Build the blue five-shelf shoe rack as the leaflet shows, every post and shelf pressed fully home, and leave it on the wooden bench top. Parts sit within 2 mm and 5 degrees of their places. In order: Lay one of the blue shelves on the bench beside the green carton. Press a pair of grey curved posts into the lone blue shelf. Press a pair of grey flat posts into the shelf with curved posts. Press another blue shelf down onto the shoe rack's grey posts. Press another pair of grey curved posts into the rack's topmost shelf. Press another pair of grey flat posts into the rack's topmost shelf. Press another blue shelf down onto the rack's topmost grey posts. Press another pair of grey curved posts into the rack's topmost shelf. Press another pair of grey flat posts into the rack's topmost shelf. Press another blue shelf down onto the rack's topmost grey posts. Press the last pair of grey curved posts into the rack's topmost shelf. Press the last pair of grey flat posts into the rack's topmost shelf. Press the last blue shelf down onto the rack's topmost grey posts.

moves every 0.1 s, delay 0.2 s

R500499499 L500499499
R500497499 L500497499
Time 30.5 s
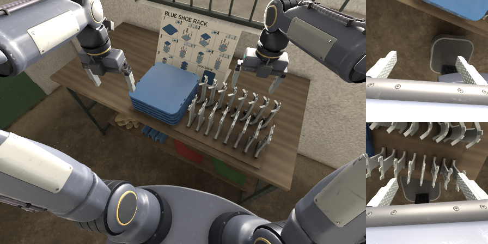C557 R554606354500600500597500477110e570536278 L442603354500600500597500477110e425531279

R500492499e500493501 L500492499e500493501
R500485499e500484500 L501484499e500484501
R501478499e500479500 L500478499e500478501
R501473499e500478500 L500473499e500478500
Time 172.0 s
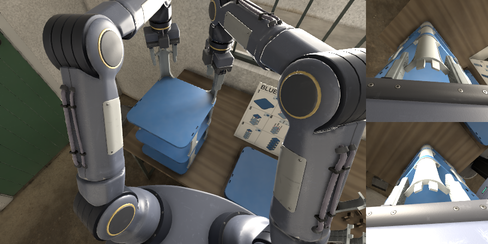C557 R523608365500600499525499403067e543540290 L480608391500600500597500523067e458542316

hold
hold
L501499499500500500500
hold
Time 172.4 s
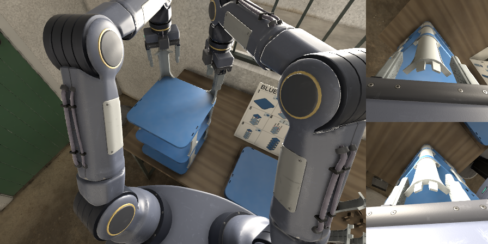C557 R523610365500600499525499403085e543540290 L479609391500600500597500523088e457542316

R500496498 L501496498
R500485498 L500485498
R500472499 L500472498
R500461499 L500460499
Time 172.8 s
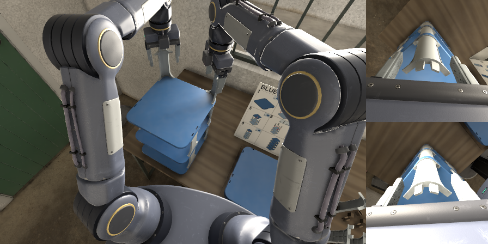C557 R523607365500600499525499403088e543540289 L480607391500600499597500523088e457542315

R500457498500500500506 L501456498500500500506
R504464497 L504463494500503500500
R509475495 L509474488500506500500
R518480490 L519480476500513500500
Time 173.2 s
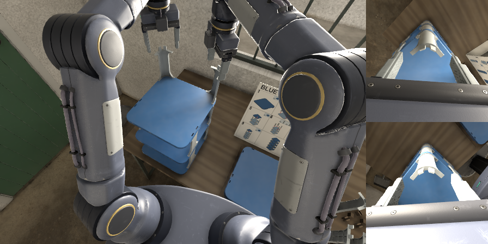C557 R524590364500600499525499403089e543539289 L480590389500600500598500521088e458541315

R527481485500499500500 L528481464500521500500
R533484481500497500500 L534484453500529500500
R535490482500497500500 L536489448500534500500
R533498485500497500500 L535498448500537501500
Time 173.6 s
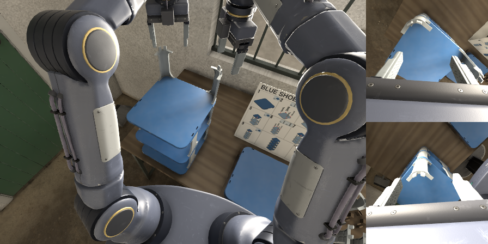C557 R535583359500600500528500404094e549536283 L492582374500600500599500486094e457536306

R532505488500497500500 L534505449500538500500
R530514492500497500500 L531514452500539500500
R529523494500497500500 L530522454500539500500
R528531497500497500500 L529530460499537500500
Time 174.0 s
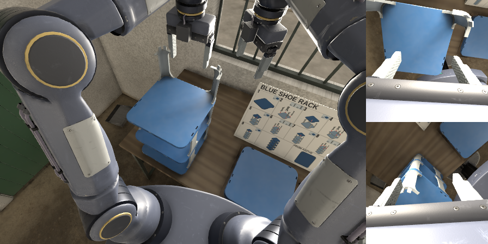C557 R549587355500600500532500405094e556533277 L506586353500600501576501435094e453531296

R527535499 L528535464499534500500
R522531500500498500500 L523532472500527500500
R514522499 L515522482500517499500
R507512499 L508512491500509499500
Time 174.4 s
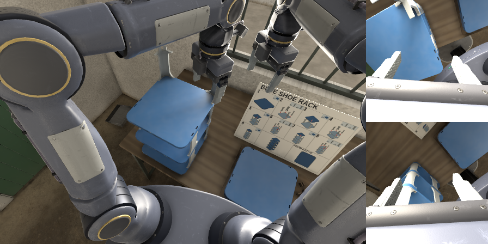C557 R558599354499600499535500406094e561533276 L516599340499600500543501410094e453530294

hold
hold
hold
L499499499
hold
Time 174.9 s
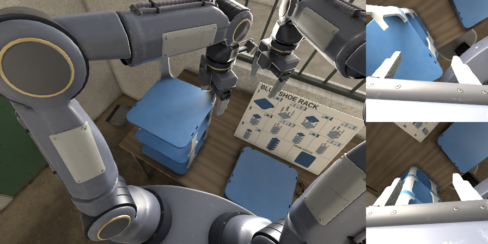C557 R560602354500600499535500406094e562533277 L518602338500600500535500406094e454530295

R498499499
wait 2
L499500499
hold
L499499499
B499498495
